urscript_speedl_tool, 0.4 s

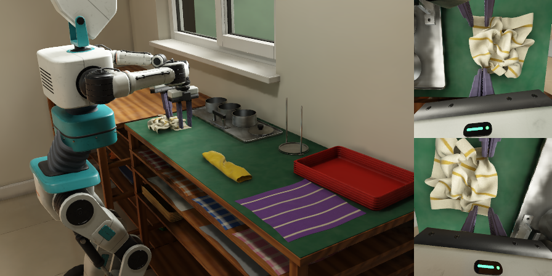R -133 688 2002, 0 100 0, 87 0 49, 31. L -213 680 2123, 12 98 -16, -80 0 -60, 2. Base. Camera 702, -2 35 94, 100 5 0

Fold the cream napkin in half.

speedl(in_tool([0.000, -0.006, 0.005, 0.00, 0.00, 0.00]), a=5) # right
rq_move(193) # right
speedl(in_tool([0.000, 0.000, 0.000, 0.00, 0.00, 0.00]), a=5) # left
rq_move(255) # left
set_base([0.000, 0.000, 0.000])
